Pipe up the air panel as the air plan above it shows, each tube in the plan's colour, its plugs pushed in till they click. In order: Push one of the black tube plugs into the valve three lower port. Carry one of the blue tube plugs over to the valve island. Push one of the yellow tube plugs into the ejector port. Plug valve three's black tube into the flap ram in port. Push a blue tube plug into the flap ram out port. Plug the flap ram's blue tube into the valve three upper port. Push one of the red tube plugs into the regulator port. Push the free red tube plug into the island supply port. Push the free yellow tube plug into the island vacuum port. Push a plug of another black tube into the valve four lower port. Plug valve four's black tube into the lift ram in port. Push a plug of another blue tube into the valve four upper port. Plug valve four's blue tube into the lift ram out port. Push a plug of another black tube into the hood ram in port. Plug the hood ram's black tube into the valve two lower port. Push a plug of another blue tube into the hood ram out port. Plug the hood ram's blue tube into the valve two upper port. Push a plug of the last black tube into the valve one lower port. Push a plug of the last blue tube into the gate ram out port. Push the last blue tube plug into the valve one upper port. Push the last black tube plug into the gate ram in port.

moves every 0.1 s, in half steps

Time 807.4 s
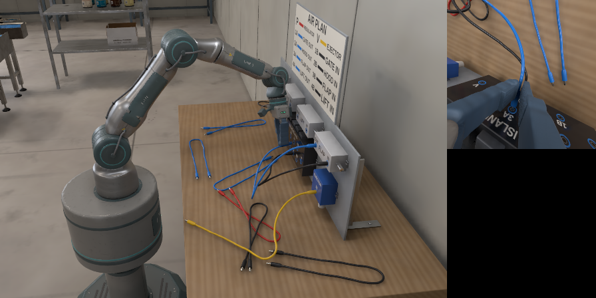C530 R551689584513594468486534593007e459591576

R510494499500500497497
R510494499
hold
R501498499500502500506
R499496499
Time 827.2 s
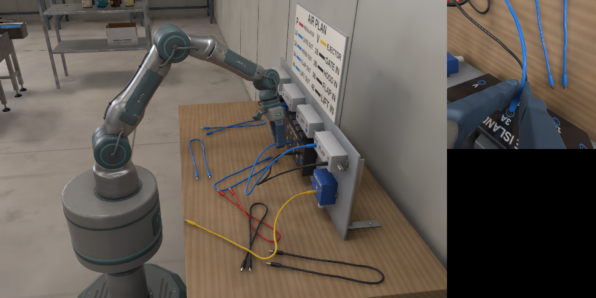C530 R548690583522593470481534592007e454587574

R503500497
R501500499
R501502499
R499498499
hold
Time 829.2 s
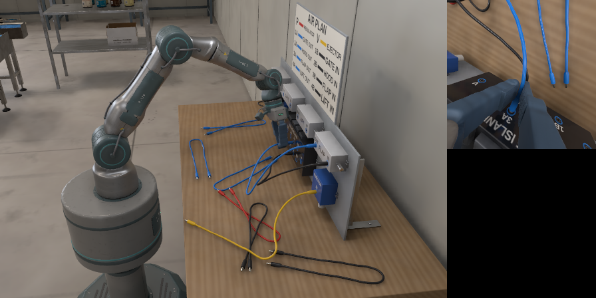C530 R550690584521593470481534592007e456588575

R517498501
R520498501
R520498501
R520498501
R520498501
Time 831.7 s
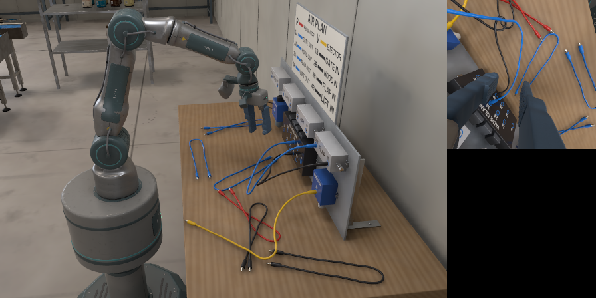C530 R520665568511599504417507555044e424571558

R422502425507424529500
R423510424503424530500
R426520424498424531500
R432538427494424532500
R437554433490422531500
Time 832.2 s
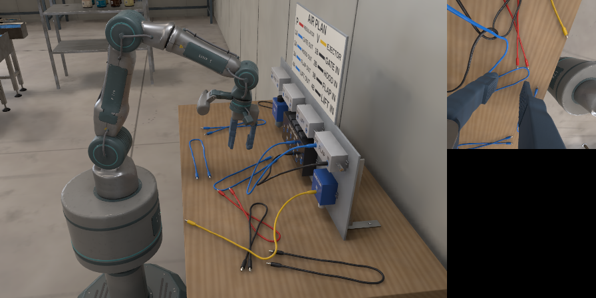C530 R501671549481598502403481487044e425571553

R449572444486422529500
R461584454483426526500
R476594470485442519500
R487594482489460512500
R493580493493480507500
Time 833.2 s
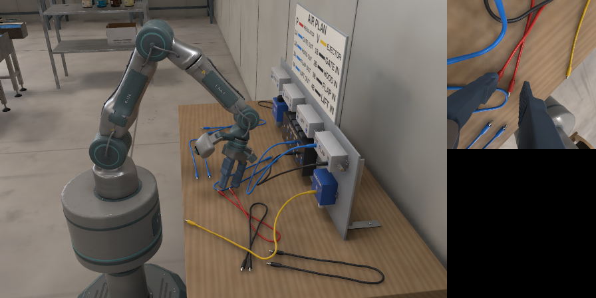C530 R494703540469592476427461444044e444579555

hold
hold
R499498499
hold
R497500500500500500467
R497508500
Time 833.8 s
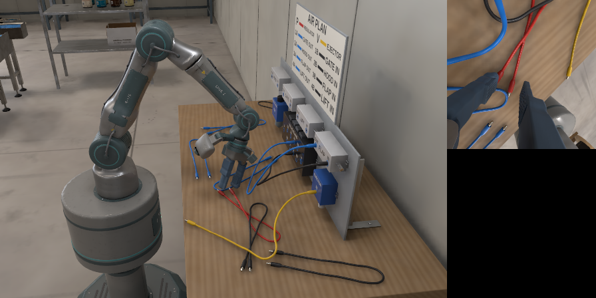C530 R494704540469592476427461444044e445579555

R496516498
R494520497
R496520498
R497520500
R499518499
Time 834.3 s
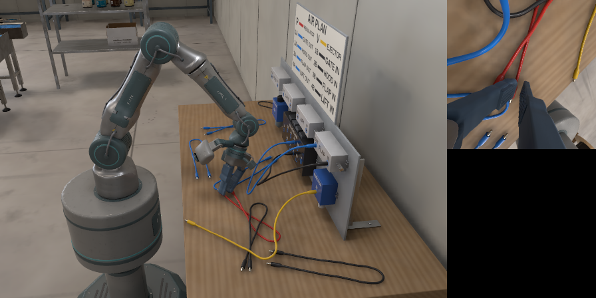C530 R493710539469592476427461444011e448581555

R499514499
R499512501
R499508501
hold
hold
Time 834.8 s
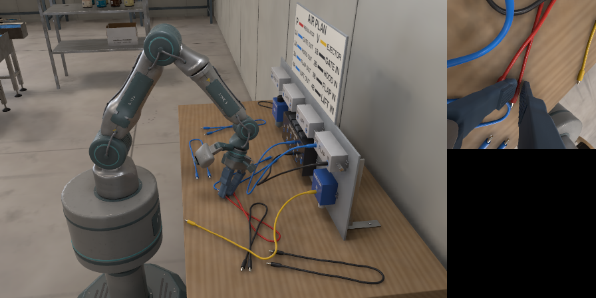C530 R493713539469592476427461444011e450582555

hold
R497498500
R497502500501500499500
R497506500
R497506500
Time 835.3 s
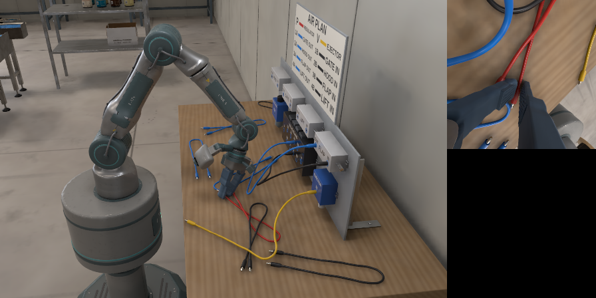C530 R493713539469592476427461443011e450582554

R499508501
hold
R499506501500500500496
hold
hold
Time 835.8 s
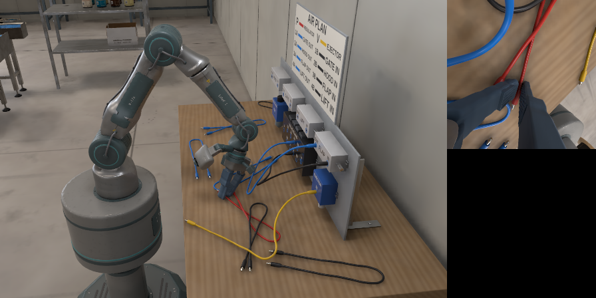C530 R493714539469592476427461443008e451582554

hold
R500502500
R500490500
R500478500
R497466500
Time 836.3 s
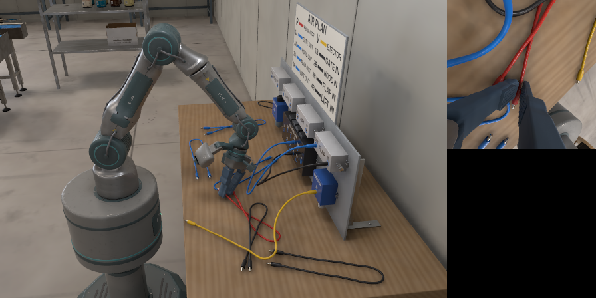C530 R493711539469592476427461443008e449582554

R496466501
R497472500
R499482501
R499490501
hold
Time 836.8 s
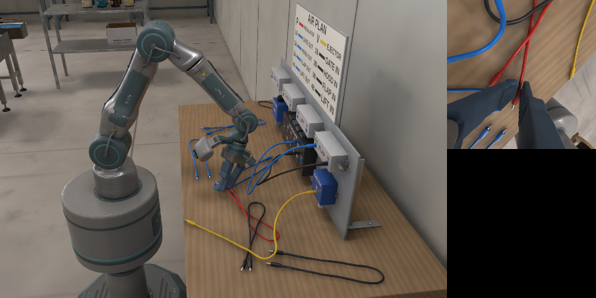C530 R493706539469592476427461443008e445579554

R499498499
hold
R499490501
R498474504
R498454507
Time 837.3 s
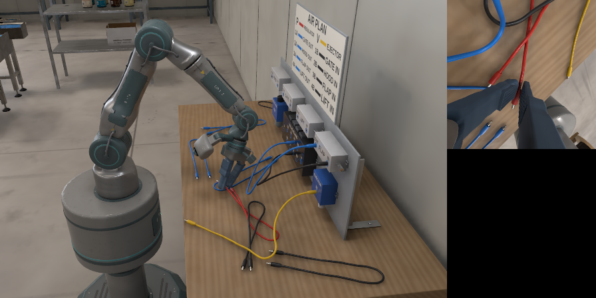C530 R493703540469592476427461443008e444579554

R501432516500502500500
R503418524500508500500
R504412534502518496500
R503414543505532493500
R505414547506546492500
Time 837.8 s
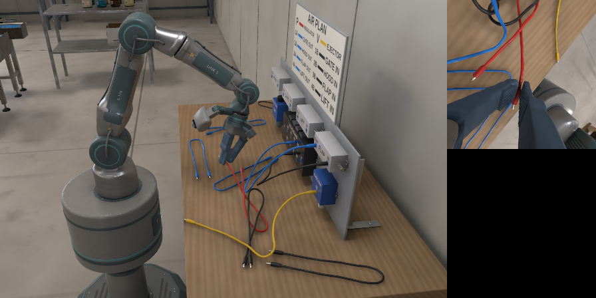C530 R494681548469594484417465457008e432574556

R507418550505556490500
R508422554503560489500
R510424559504562486500
R511426563502562487500
R514430566502560487500
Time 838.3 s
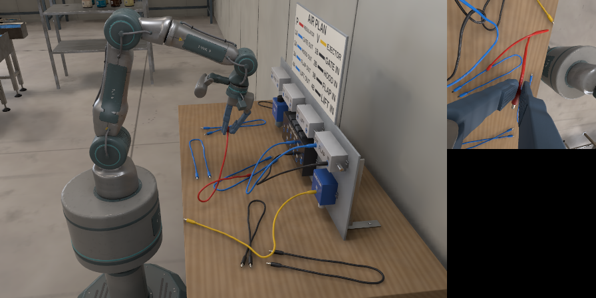C530 R497660564477597501403477509008e422571556

R516434569499560487500
R515436570496560487500
R516438572496560487500
R517440573496562487500
R517442573495562488500
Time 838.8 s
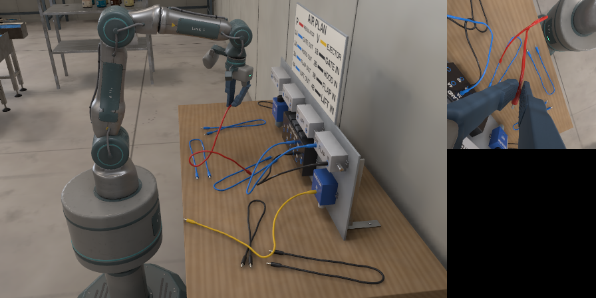C530 R502644584491599506422489561008e416569558

R517444573493560490500
R517444573492558491500
R516444572493554493500
R515446570495542494500
R514450566494528497500
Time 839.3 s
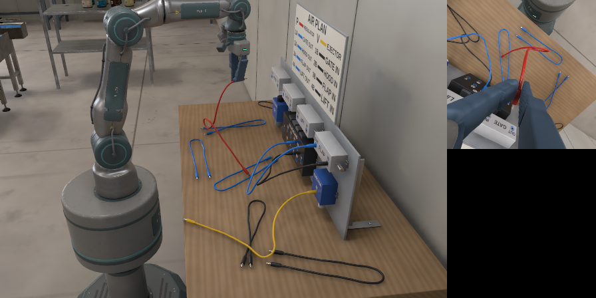C530 R507629603500600500458500591008e420570564

R511458557499516499500
R508466544
R504474529
R502482517
R501492507500500500500
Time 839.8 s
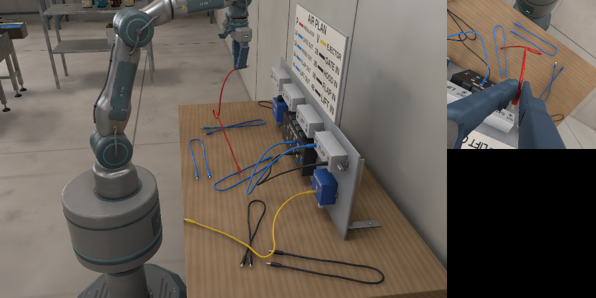C530 R509622613500600500462500593008e426573569

hold
hold
hold
hold
hold
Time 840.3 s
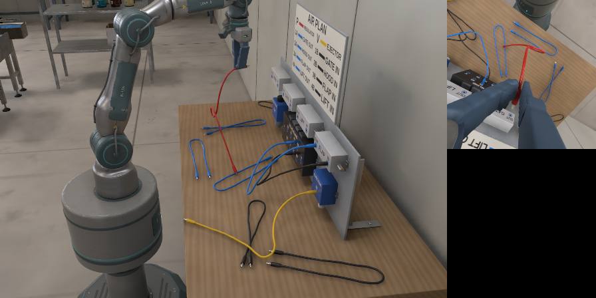C530 R509623613500600500462500593008e426573569

hold
hold
hold
hold
R498500515
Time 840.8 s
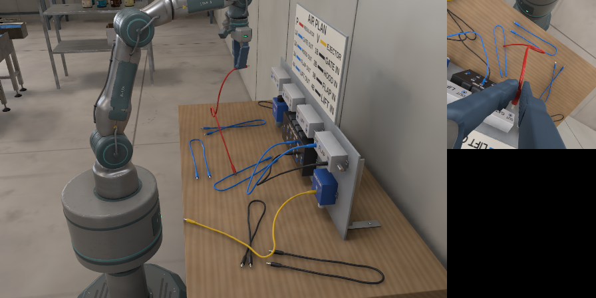C530 R509623613500600500462500593008e426573569

R497506538
R498512566
R497516586
R498518599500502497500
R497518605
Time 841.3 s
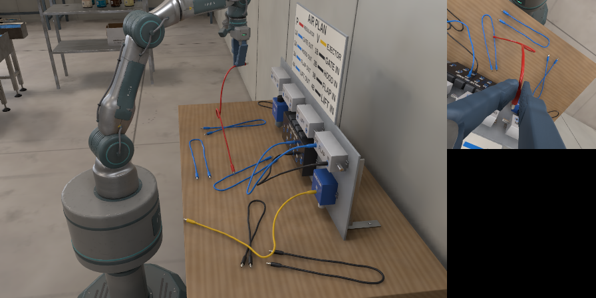C530 R509627635501600499463502593008e432576578

R497518607500502497500
R499518606500502494500
R499518606500502494500
R499518606500502494500
R501524606500504494500
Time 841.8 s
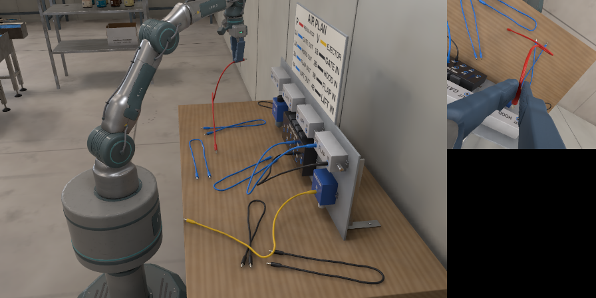C530 R509633665505600497465505594008e440587597

R502528603500504494500
R506536599500504494500
R514546587500504494500
R524564548499504496500
R533576500499504496500
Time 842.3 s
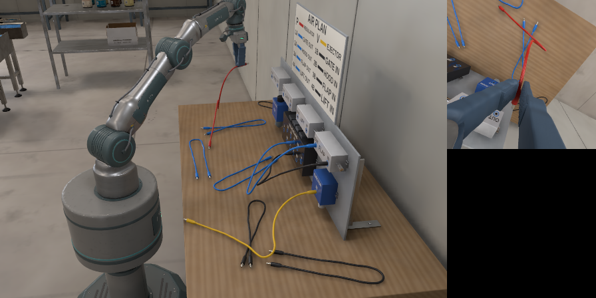C530 R513647686510599495469508595008e449608617

R535572452500504494500
R535566423500506494500
R536568417500510494500
R533576430500514494500
R528588448499518496500
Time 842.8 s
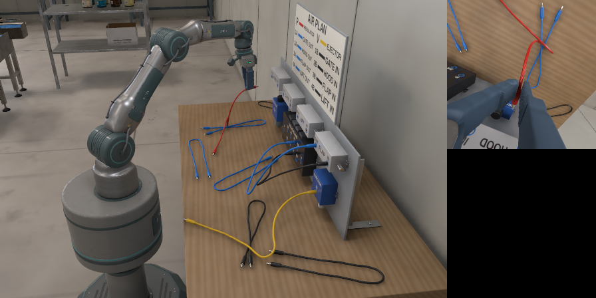C530 R523668669514599494479509597008e448597605

R527594465497522497500
R526594482499516499500
R526586490499508499500
R526570493
R527552497501500499500
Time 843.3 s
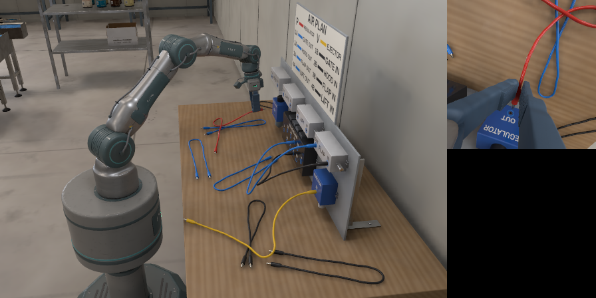C530 R531691665514599491489511599008e454603607

R526532499
R520518498
R510506499
R503500497
hold
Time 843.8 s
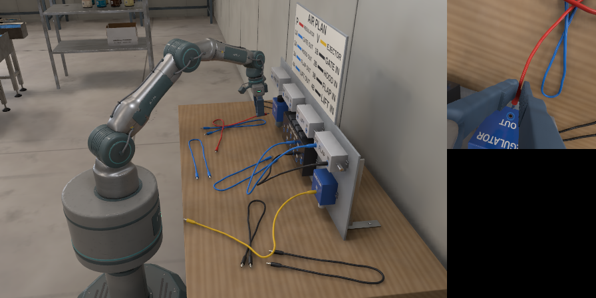C530 R535696665514599491489510599008e458607608

R499496499
hold
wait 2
R501496499
R506494500
R507494499500500503500
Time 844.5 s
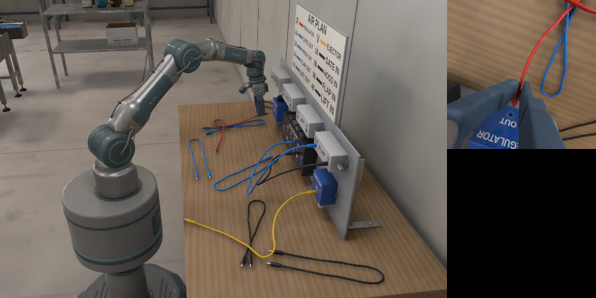C530 R536695665514599492489510599008e458608609

R507494499
R507494499
R508492500
R508492500499500501500
R507494499
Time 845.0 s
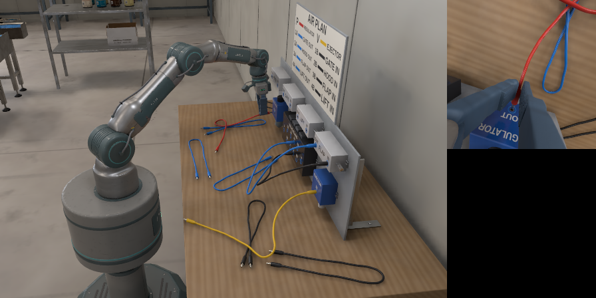C530 R538694666512599491488510599008e461611610

R504498499
R503500497
R501500499
R501500499
R501500499
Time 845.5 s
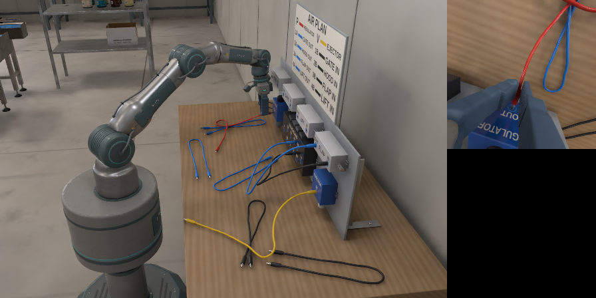C530 R540695666512599491488511599008e462613610

R501500499
R501500499
R501500499
R503502497
R503502497
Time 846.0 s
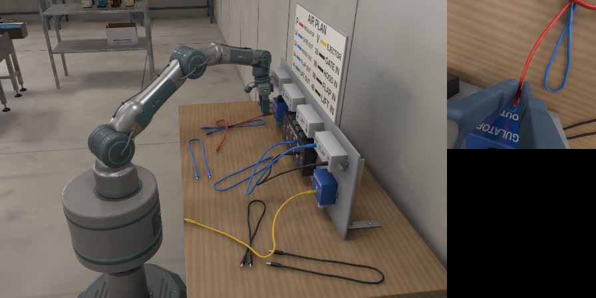C530 R541696666512599491489511599008e463614611

R499496499
hold
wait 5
R501496499
R504494499
R507492499
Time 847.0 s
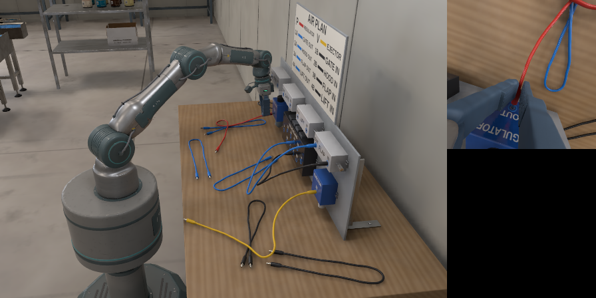C530 R541696666511599490489511599008e463615611

R508492500
R508492500501500499500
hold
R510494499
hold
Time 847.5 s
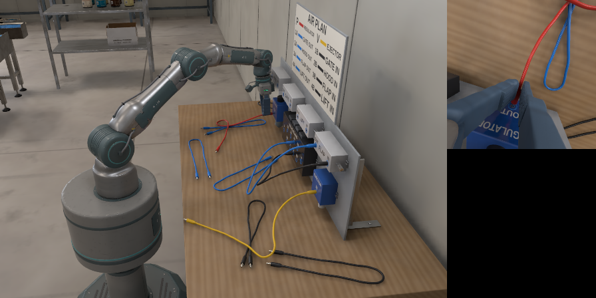C530 R542695667511599491489511599008e464616611

hold
hold
hold
R509494498
hold
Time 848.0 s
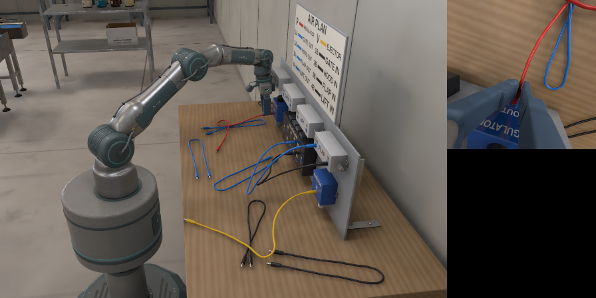C530 R542695667511599491489511599008e464617611

hold
hold
R503496497500500500510
R497496497
R494496497
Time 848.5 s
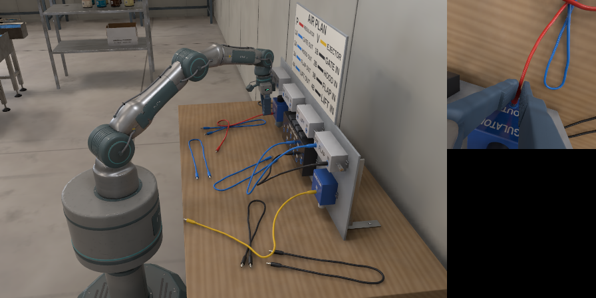C530 R542695667510599491489510599015e464617611

R493498495500500497500
R492506494500498492500
R489510494501496489500
R489512494500496492500
R493510495
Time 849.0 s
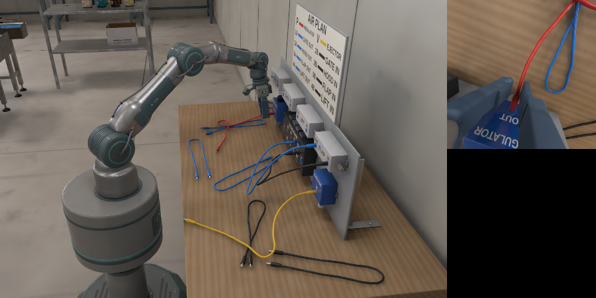C530 R540698666517598491488511599018e461611610

hold
hold
R499496499501500499483
hold
R497496497500500500500
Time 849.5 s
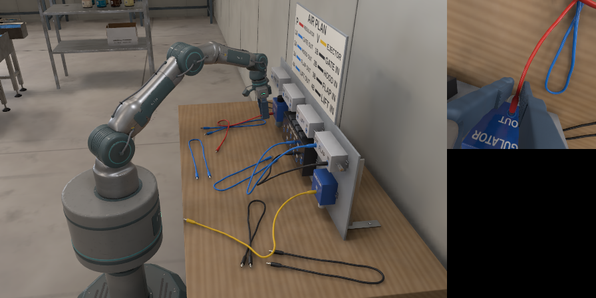C530 R540698666517598492488511599010e460611610

hold
hold
hold
R499498499
R501496499
R506496497
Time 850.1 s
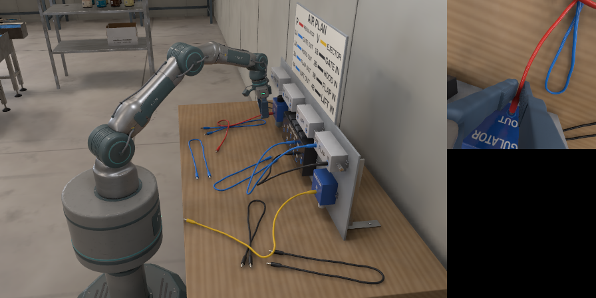C530 R540698666517598491488511599008e461611610

R510496499
R516496499
R521496500
R527496500
R531496502
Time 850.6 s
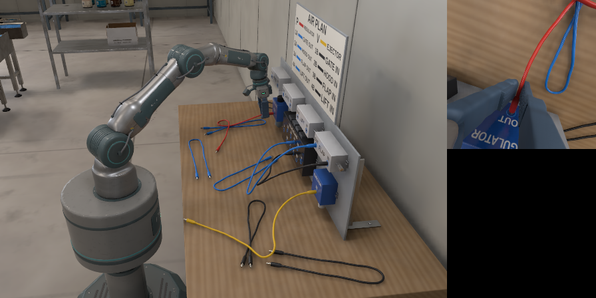C530 R541698666516598491488511599008e462614611

R534496502
R534496502
hold
hold
R535496503
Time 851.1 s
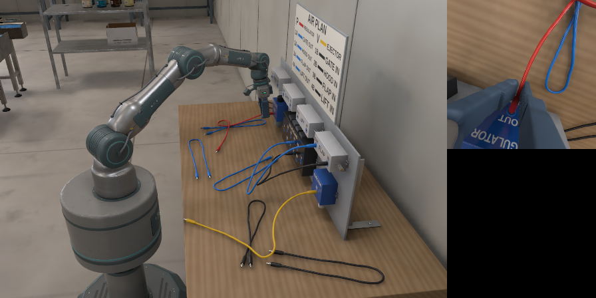C530 R541698666515598490489512599008e463615611

R538494503
R538494506
hold
R528492501
R518484500
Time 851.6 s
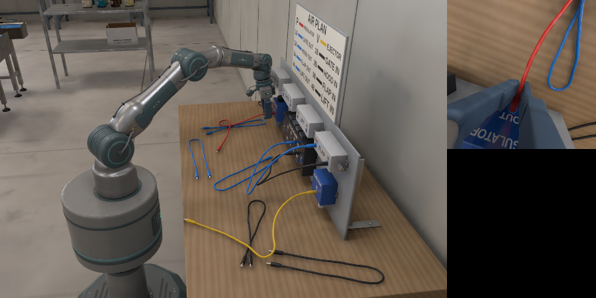C530 R544699666515598491489511599007e464617611

R517484498
R519486497
R517488495
R517490495
R516492499
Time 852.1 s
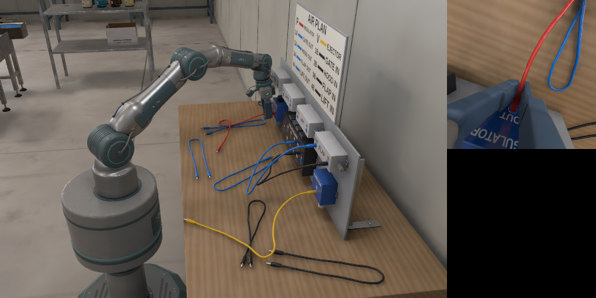C530 R544699666516598491488511599006e464616611

R515492502
R514492504
R515490505
R515490502
R515488502
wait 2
R506488497501500499514
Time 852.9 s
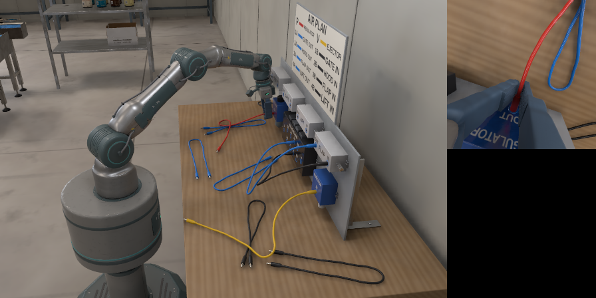C530 R544699666516598491488511599006e464616611

R497490494500500500500
R495490494
R493486495
R489472497
R483452496
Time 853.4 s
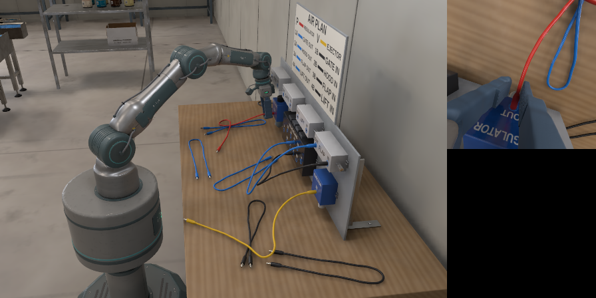C530 R543696666516598491488511599020e463614610

R470424497
R456400496500506500524
R439386493504522502500
R428390486508542503500
R420412462514562504500
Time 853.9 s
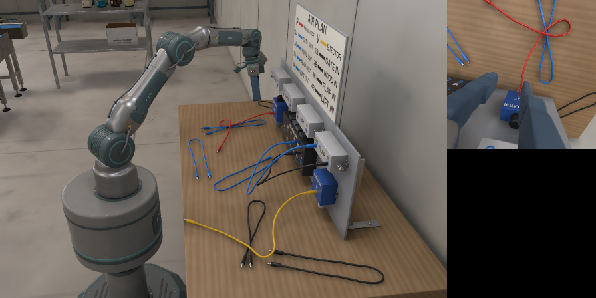C530 R529671664513599492510507599044e453600605

R415438439518576502500
R415460420520582501500
R415476412518582500500
R420492408517582495500
R421504407516582494500
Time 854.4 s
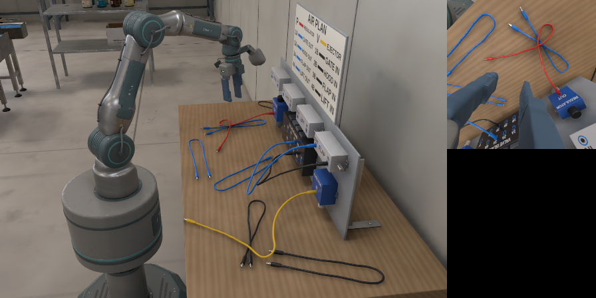C530 R507664642513599501576490564044e431578583

R427526410513580491500
R434548417512580489500
R447576432509580486500
R462594448508576485500
R478602469505558488500
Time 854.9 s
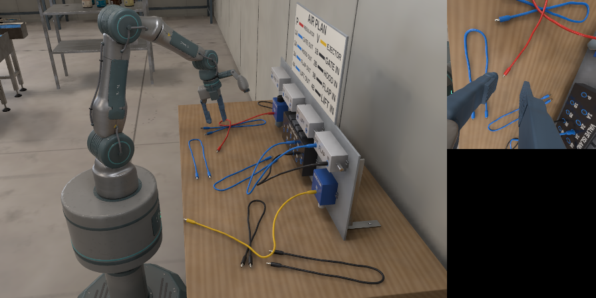C530 R493683623525597498597475496044e416571570

R487598482502540493500
R493584493500520497500
R497566497
R497544497500502500500
R497526497
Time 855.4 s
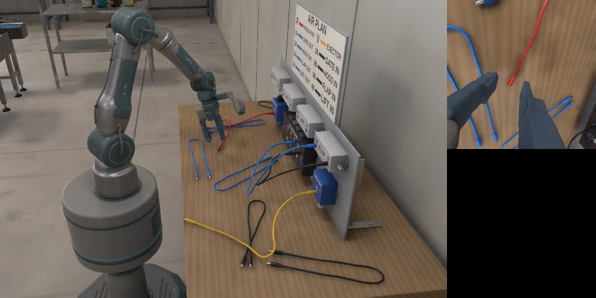C530 R492702622527596495595472483044e424574578

R497512497
R499504499
hold
hold
hold
R500508506500498500467
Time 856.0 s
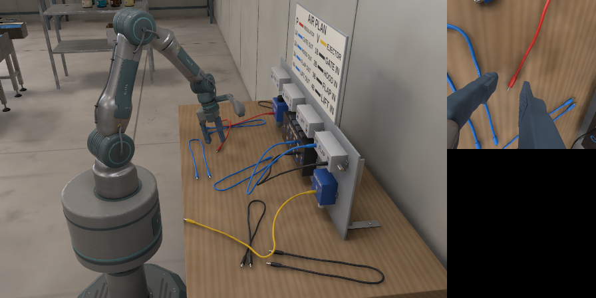C530 R492703622527596495595472483044e425574579

R501520510
R501526510501500499500
R501524507
R499522501
R499518501
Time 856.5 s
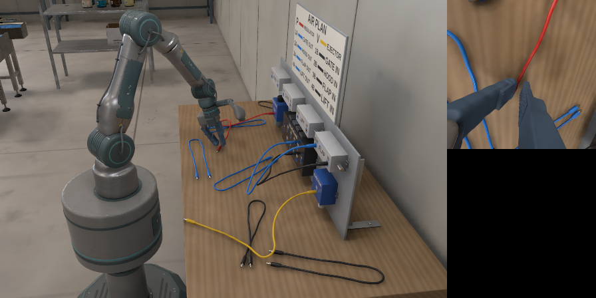C530 R493710624527596495595472484011e429577584

R499514499
R499512499
hold
hold
hold
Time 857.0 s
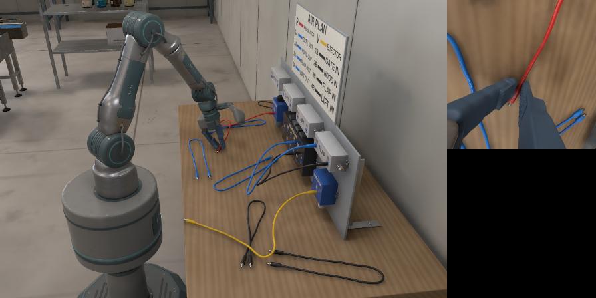C530 R493713624528596495595472484011e430578585

R497500497
R497504497
R499508499
R499510499
R499510499
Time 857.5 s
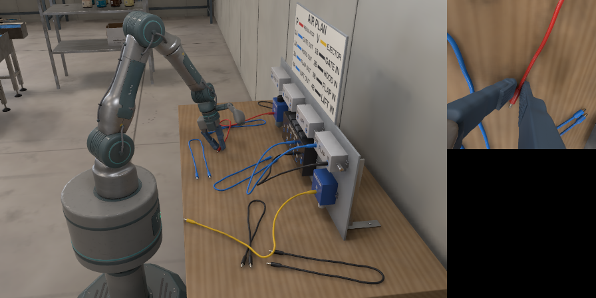C530 R493714624528596495595472484011e431578586

R499510499500500503500
R499510499500500503495
R499508499
hold
hold
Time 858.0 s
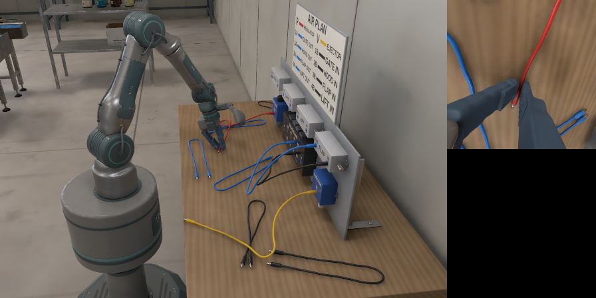C530 R493714624527596495595472484008e431579586

hold
hold
hold
hold
R499506499
hold
R499508499
hold
hold
hold
hold
hold
hold
hold
R499506499
hold
R499508499
hold
hold
hold
hold
hold
hold
hold
hold
hold
hold
R499506499
hold
R499508499
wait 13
R499506499
hold
R499508499
R499502499
R499492499
R499480499
R499466499
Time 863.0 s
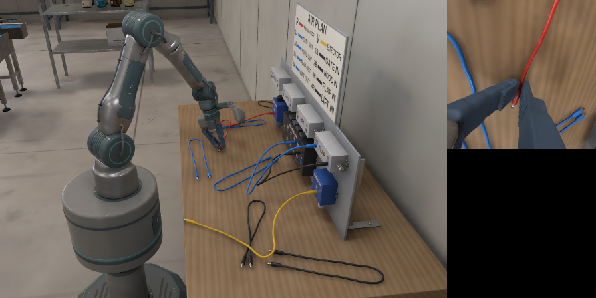C530 R493711624527596495595473484008e430578585

R497464497
R497472497
R499482499
hold
hold
